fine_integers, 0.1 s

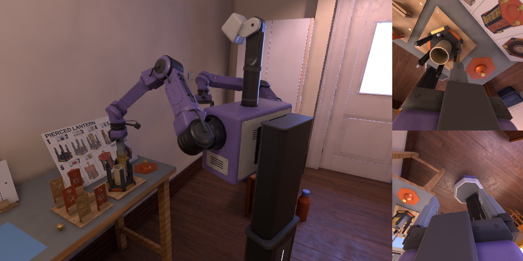R 488 -160 267, 0 0 -100, -48 -88 0, 94. L 527 333 155, -1 0 -100, 77 -64 0, 1. Base. Camera -436 672 607, 72 -61 -33, -64 -77 1
48809,-15958,26675,30432,-7799,6,9400,52684,33252,15484,-28411,-13364,97,51,0,0,0

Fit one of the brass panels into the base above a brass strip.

48800,-15928,26680,30429,-7798,4,9400,52696,33250,11869,-28416,-13371,41,15,6,0,5
